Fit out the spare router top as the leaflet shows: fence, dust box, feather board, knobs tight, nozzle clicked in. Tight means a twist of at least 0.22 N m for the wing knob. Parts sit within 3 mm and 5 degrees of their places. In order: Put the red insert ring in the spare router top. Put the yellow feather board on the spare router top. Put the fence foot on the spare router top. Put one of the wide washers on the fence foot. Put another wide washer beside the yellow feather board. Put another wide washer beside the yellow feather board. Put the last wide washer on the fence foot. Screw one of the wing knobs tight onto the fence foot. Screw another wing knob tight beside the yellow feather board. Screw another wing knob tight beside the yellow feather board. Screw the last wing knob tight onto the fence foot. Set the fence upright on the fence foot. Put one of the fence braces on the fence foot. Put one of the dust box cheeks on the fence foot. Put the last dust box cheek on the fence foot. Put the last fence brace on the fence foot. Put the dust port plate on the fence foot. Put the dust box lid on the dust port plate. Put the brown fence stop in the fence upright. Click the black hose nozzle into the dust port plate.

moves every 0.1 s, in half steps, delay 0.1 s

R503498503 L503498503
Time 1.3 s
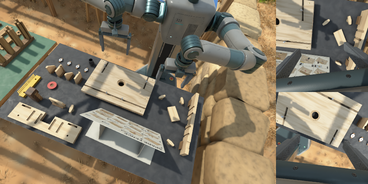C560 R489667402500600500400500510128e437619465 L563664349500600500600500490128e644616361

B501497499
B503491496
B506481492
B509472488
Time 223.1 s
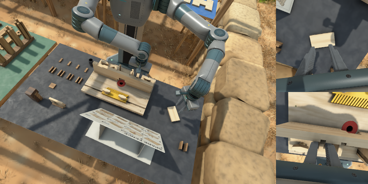C560 R526711386500600500406500535020e448629417 L591708335500600500480500598040e628634412

R498498505
hold
hold
hold
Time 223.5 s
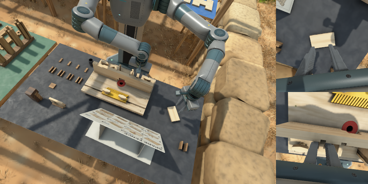C560 R526711386500600500406500535020e448629417 L591708335500600500480500598040e628634412

R499488503
R499478503
R499454503
R498434501
R496412502498502501500
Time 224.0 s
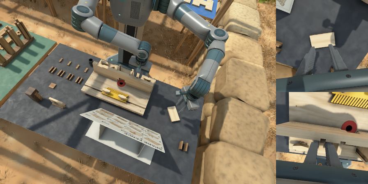C560 R526709386500600501406500535020e448627417 L591708335500600500480500598040e628634412

R491402500500504500500
R472412495500510500500
R447430485500518500500
R410462473500532500500
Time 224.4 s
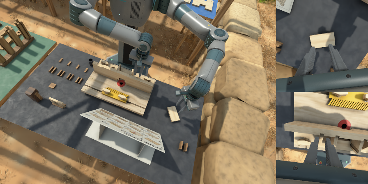C560 R525695386500600500407500537020e446619419 L591708335500600500480500598040e628634412

R382490464500542500500e415492511
R361512456500550500500e400502513
R351522454500554500515
R346526452500556500500
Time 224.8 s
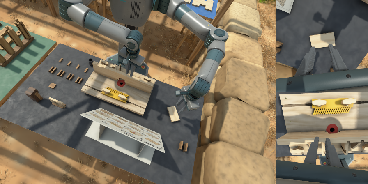C560 R509691380500600500417500555020e434617421 L591708335500600500480500598040e628634412

R343528451500556500500
R343528451500556500500
R343528451500556500500
R343528451500558500500
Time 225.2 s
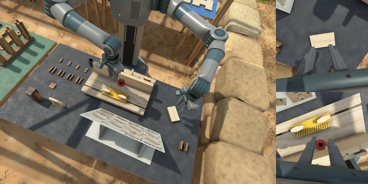C560 R485696372500600500437500578035e417619424 L591708335500600500480500598040e628634412

R343528451498558501500e429522524
R343528451499558503500e438522524
R343528451499556503500e445524523
R343528451500556500500e452526520
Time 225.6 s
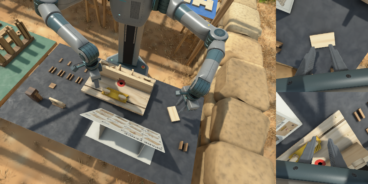C560 R460700364500600500465500594035e404623429 L591708335500600500480500598040e628634412

R342530449500556500500
R342528449498556501500
R341528450498556501500
R343528451498556501500
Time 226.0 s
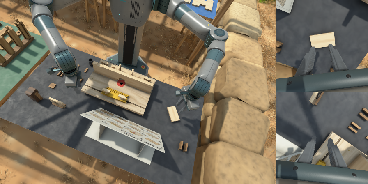C560 R435705356501600501495499600035e396627432 L591708335500600500480500598040e628634412

R346530452499556503500
R366536458499550503500
R393540468499540503500
R432532481
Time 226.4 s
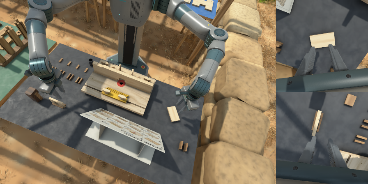C560 R411710348501600501525499597035e395633432 L591708335500600500480500598040e628634412

R464518493498512501500
hold
hold
hold
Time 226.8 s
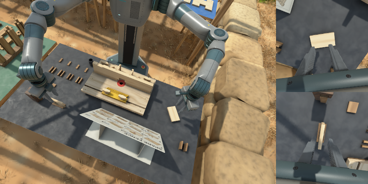C560 R402715346501600500536499593035e396637431 L591708335500600500480500598040e628634412

hold
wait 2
R502498504
R504498505
hold
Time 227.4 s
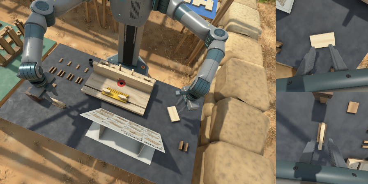C560 R402715346500600500536500593035e396637431 L591708335500600500480500598040e628634412

R502498504
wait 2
R499518503
R499536503
R499548503
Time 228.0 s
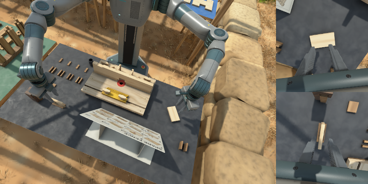C560 R402715346500600500536500593035e396637431 L591708335500600500480500598040e628634412

R499548503
R499546503
R500542504
R499534503
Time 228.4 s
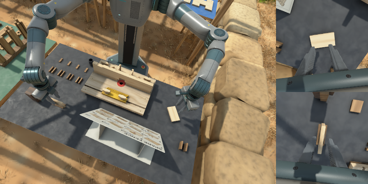C560 R402723346500600500536500593035e396641430 L591708335500600500480500598040e628634412

R499524503
R499514503
hold
hold
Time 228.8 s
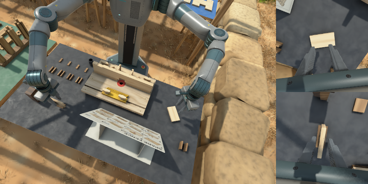C560 R402728346500600500536500593035e397644430 L591708335500600500480500598040e628634412

R500498504498500501465
hold
hold
hold
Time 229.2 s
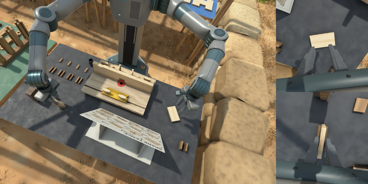C560 R402728346500600500536500593020e396644430 L591708335500600500480500598040e628634412

hold
hold
R499484503
R502466504
R508438507
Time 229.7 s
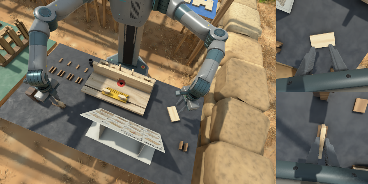C560 R402727346500600500536500593014e396644430 L591708335500600500480500598040e628634412

R517418514
R547414531
R579420547502500499500e483440516
R612432565e485440516
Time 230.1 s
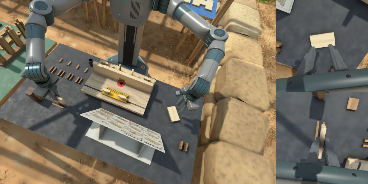C560 R406716348500600499536501593014e394637432 L591708335500600500480500598040e628634412

R628440578e492440512
R640446583
R642448584
R645448585
